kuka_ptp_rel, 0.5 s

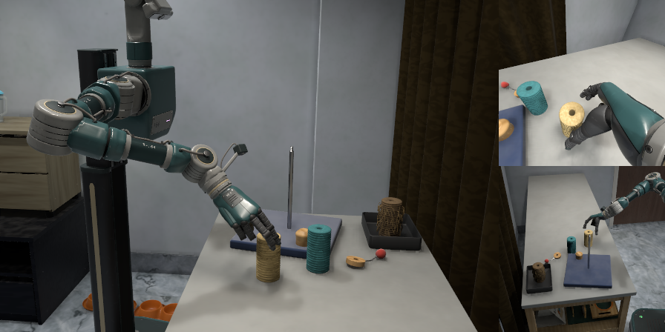R joints 78 82 -100 119 30 -48 117, 525 -316 115, 34 36 -87, 74 -67 1, 92, tips 15 -8 124, 23 97 126, 6 100 125, -10 40 66, -21 40 59. Torso joints 657. Base. Camera 817 -1364 574, -29 92 -26, 95 30 1

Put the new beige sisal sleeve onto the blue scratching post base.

PTP_REL {A1 0.88, A2 -4.12, A3 -4.99, A4 -2.74, A5 -4.88, A6 0.79, A7 5.80}
GRIP(57.5)
SET_thumb({thumb_x 0.2, thumb_y 10.1, thumb_z 0.0})
SET_index({index_x -0.1, index_y -14.4, index_z 0.4})
SET_middle({middle_x 0.5, middle_y -18.1, middle_z 0.4})
